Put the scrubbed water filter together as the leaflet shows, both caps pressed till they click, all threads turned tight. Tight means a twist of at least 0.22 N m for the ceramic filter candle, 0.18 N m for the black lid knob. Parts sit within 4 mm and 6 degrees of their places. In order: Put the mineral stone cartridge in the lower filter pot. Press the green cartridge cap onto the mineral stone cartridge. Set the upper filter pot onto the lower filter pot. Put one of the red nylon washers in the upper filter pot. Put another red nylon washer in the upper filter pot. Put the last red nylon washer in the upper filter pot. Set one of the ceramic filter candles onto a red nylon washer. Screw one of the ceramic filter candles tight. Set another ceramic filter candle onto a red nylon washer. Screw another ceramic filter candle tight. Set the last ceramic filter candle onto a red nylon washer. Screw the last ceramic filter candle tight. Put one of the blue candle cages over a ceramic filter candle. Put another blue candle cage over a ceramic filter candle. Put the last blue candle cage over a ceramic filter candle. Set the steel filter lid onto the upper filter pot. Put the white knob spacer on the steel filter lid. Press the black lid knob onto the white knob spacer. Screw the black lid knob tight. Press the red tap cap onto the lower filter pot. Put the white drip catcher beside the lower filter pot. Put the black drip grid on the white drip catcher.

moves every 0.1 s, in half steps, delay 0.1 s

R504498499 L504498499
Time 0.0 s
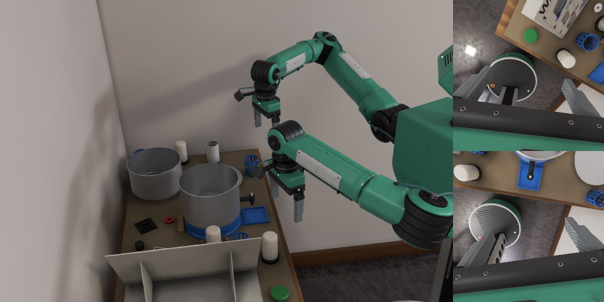C531 R522697606500600500459501591110e582649678 L526700508500600500459500591110e589660440

hold
R504498502
R505500503500502500500
R508502506497504500500
R509506508497506500500e506510508
R513508510497506500500e509508508
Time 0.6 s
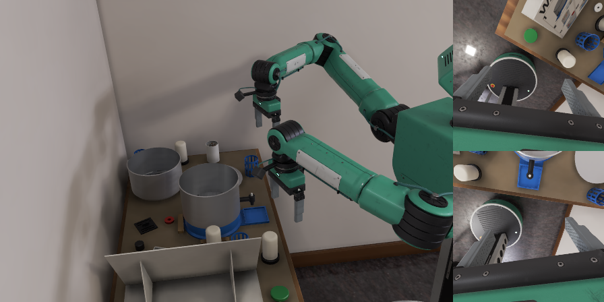C531 R523698607501600498460502592110e582651679 L526700508500600500459500591110e589660440

R516508510497508500500e510512509
R516512510496508498500e510518512
R516514510495510497500e509526514
R518516509495510497500e507532515 L502498499
R521520506495508497500e507534515
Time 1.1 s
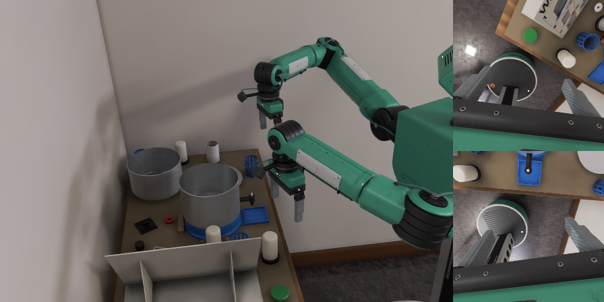C531 R526701610502600494468506595110e585656682 L526700508500600500459500591110e589660440

R523522502495508497500
R524524498493510495500
R525526492493508495500e499546511
R525526487493506495500e495550509
R526526481493506495500e489554506
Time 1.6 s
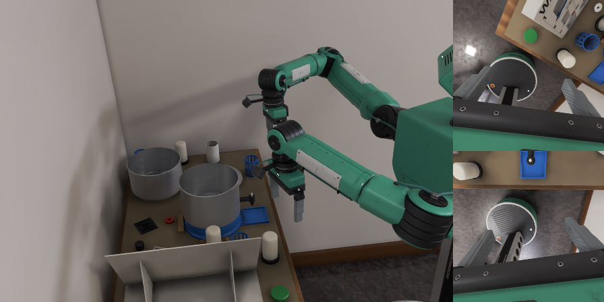C531 R531708609505599488475513596110e587667686 L526700508500600500459500591110e589660440

R526526475493504495500e488552505
R527524470493502495500e482554500
R526522463493500495500e472556495
R525520458495498494500e465556490
R525518455496496495500
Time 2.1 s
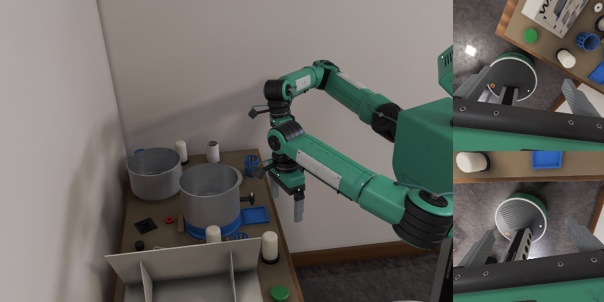C531 R538716600510598481478520595110e582682687 L526700508500600500459500591110e589660440

R527516454497496497500e462544482
R527510451499496498500e459534479 Le498500504
R529506450500494500500e455528477
R531504446501492502500e447522471
R529504450503492500500e450516468
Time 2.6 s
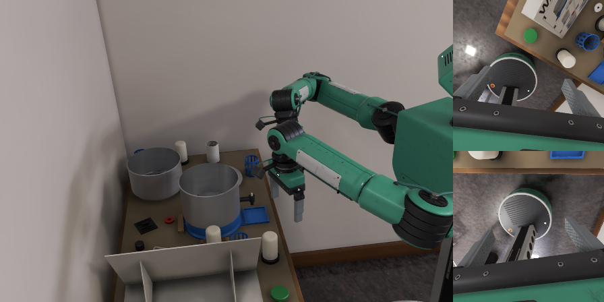C531 R545719588512598482474521594110e572691681 L526700508500600500459500591110e589660440

R527502457504492502500e456506472
R526500460505492503500e457498473
R525496464507492505500e457494470
R526496468507492505500e461490472
R524496472507492505500e465486474
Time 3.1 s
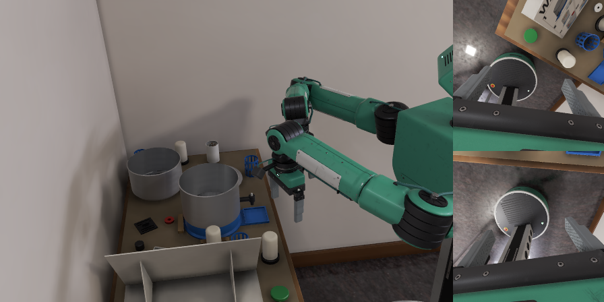C531 R551719578510599488466515593110e561690673 L526700508500600500459500591110e589659440

R522496476508494506500e470484473 Le498502504
R517496480508496506500e473482473
R517494483506496508500e477478475
R517494486506494508500e479478478
R515496490507496505500e482484481
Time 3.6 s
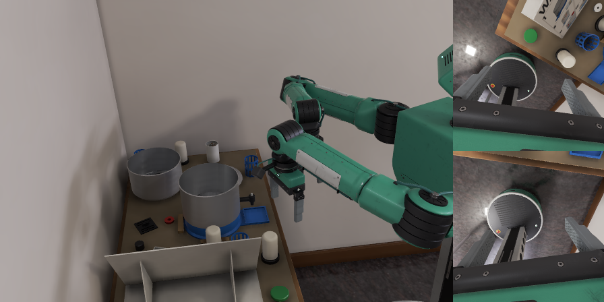C531 R555719574505600494462507592110e555686668 L526700508500600500459500591110e589659440

R512498493507498505500e485484482
R511496494504498505500e490484485
R509496495504498505500e492484491
R507496496503498503500
hold
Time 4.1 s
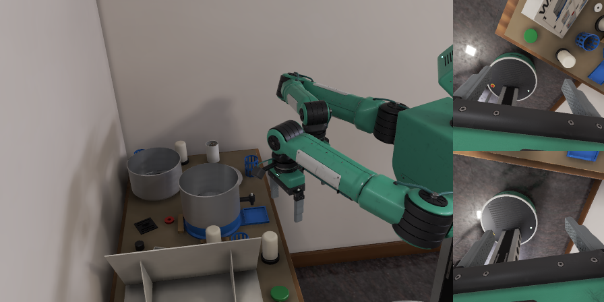C531 R557718572500600499459501591110e551680663 L526700508500600500459500591110e589659440

R503498497501500502500
hold
hold
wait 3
R506496498
hold
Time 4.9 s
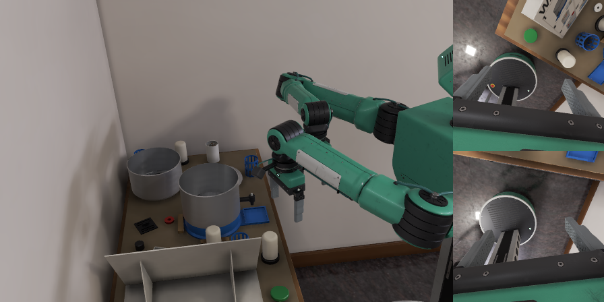C531 R557718572500600500459500591110e550680663 L526700508500600500459500591110e589659440

hold
hold
R485496513500506500500
R461494528500514500462
R433492548500524503500
R410490561498532504500
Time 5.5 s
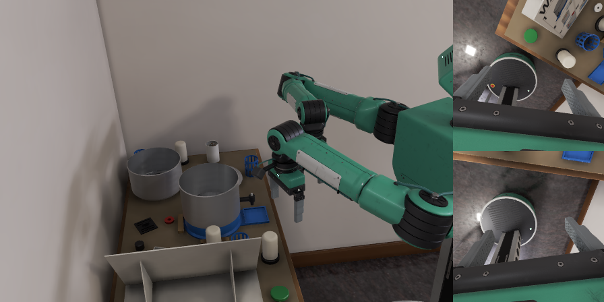C531 R553718574500600500463500593104e553681666 L526700508500600500459500591110e589659440

R397490570499540506500
R392494574499546506500
R391500575501550507500
R389504576501550507500
R392508577504552507500
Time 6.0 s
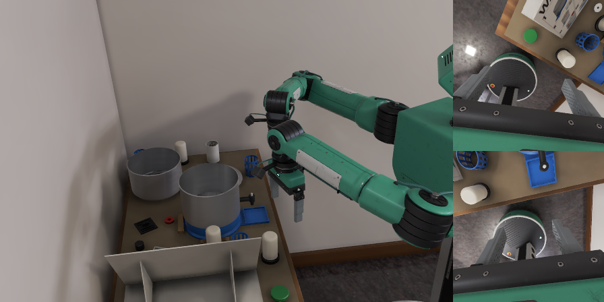C531 R526716593496600499500501600072e564684676 L526700508500600500459500591110e589659440

R393514578504554507500
R397518580504556507500e502500499
R403524586504556507500e499498498
R409526591505554509500
R416528599505554509500
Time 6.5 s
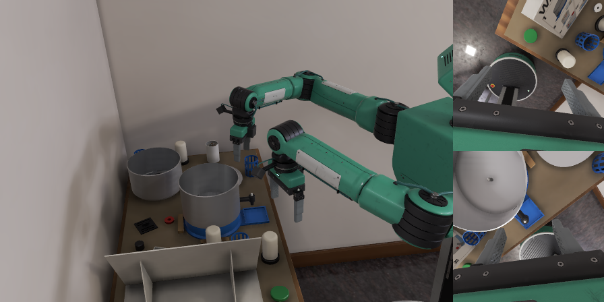C531 R495722617492600505552500585072e566686677 L526700508500600500459500591110e589659440

R426532605505554506500
R436534610505554506500
R447536614507552505500
R458536618507550505500
R467538621507546505500
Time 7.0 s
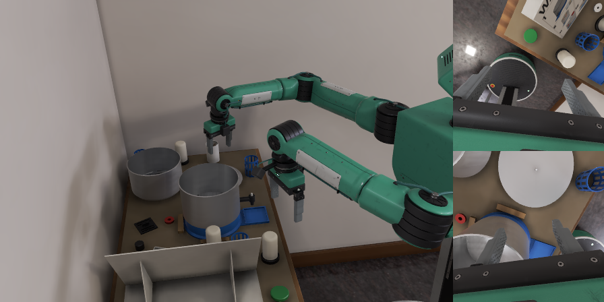C531 R476731646493599513586499551072e566687677 L526700508500600500459500591110e589659440

R474538623507544505500
R482538622505540503500
R486538618505534503500
R491542617504520502500e489502493
R492546616e485502492
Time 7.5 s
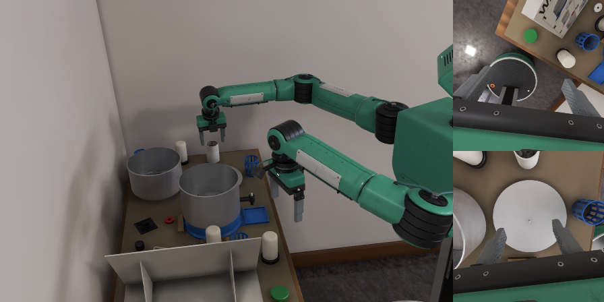C531 R471741676497598519598500519072e566689677 L526700508500600500459500591110e590659440

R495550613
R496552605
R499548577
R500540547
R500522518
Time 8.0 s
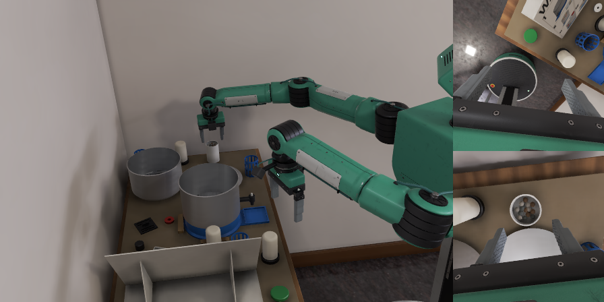C531 R469757705497598519599499516072e561692673 L526700508500600500459500591110e590659440

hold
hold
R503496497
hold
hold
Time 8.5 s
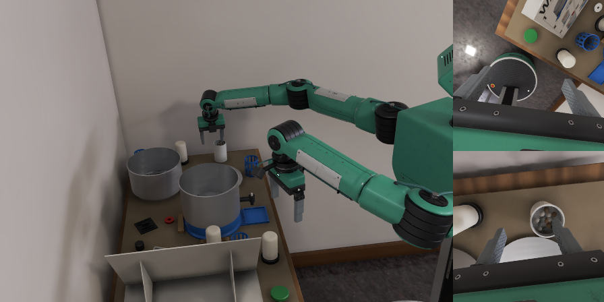C531 R469759707497598520599500517072e561692673 L526700508500600500459500591110e590659440

hold
R510488500500516500500
R518476500500534500500
R528466503500558500500
R538462502500580500500
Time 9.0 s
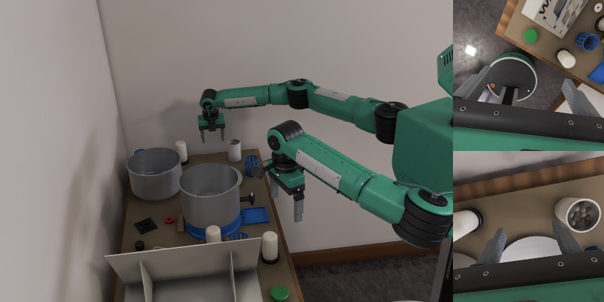C531 R471756707500598520600500500072e561691674 L526700508500600500459500591110e590659440

R545470504500592500500
R548486504500594500500
R541510502500592500500
R531530500502588499500
R522534498502570499500
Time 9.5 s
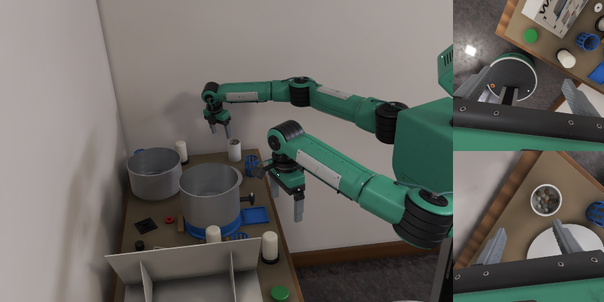C531 R480752708514598514573500431072e563691675 L526700508500600500459500591110e590659440

R512526498500546500500
R507512499500524500500
hold
hold
hold
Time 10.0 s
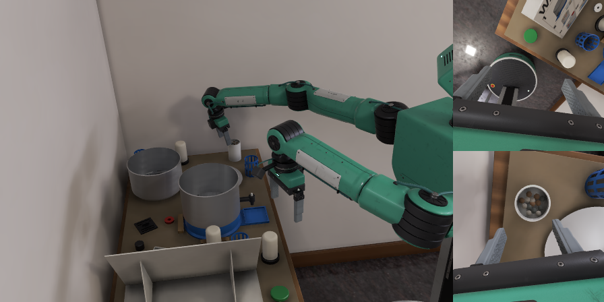C531 R483759708519598508541499409072e560693673 L526700508500600500459500591110e590659440

hold
R497486487502500499500
R491472476502500496500
R497462471504500492500
R511464475507500486500
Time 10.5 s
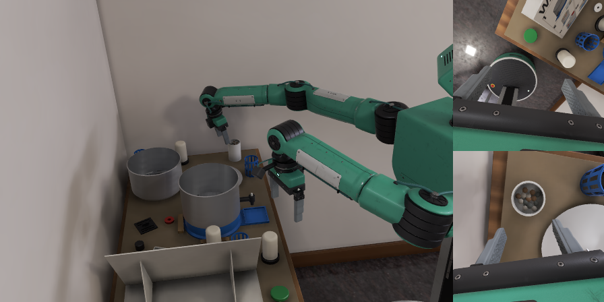C531 R481754705522597510541500409072e558692671 L526700508500600500459500591110e590659440

R526488494507500486500
R536516515507500486500
R535532523505500488500
R524532514502500490500
R514518504
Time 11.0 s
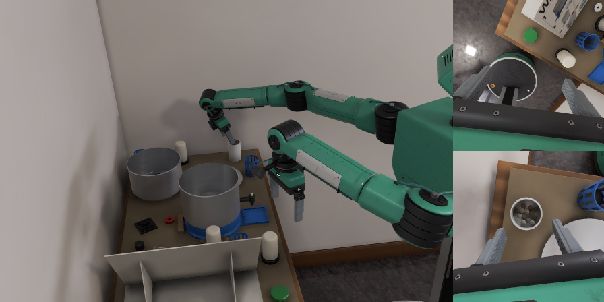C531 R487757707532594514542500409072e559693671 L526700508500600500459500591110e590659440

R507504499502500499500
hold
hold
hold
hold
R511518501
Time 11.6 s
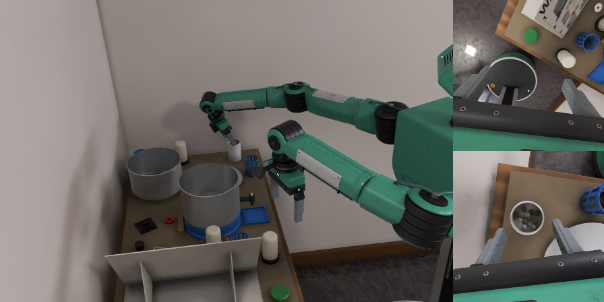C531 R488759707534593515541500409072e558694671 L526700508500600500459500591110e590659440

R521538506
R523546509
R519540507
R513522503
R507504499
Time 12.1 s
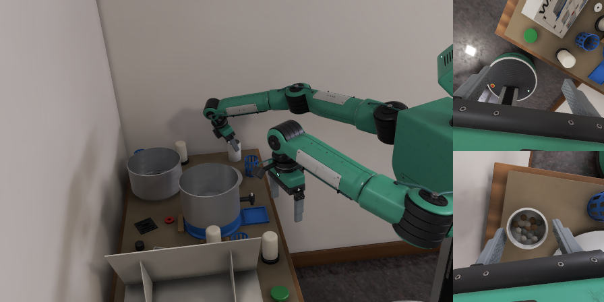C531 R492769709534593515541500409072e560696672 L526700508500600500459500591110e590659440

hold
R504496499500500500460
R502496499500500500460
R502496499500500500460
R504496499500500500460
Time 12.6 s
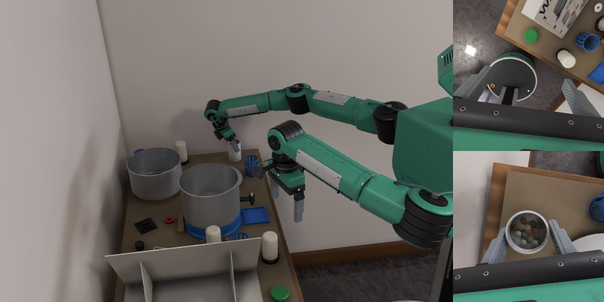C531 R492769709534593515541499409055e560697672 L526700508500600500459500591110e590659440

R504496499500500500490
R504496499500500500490
R504496499500500500490
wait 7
R505494496
hold
hold
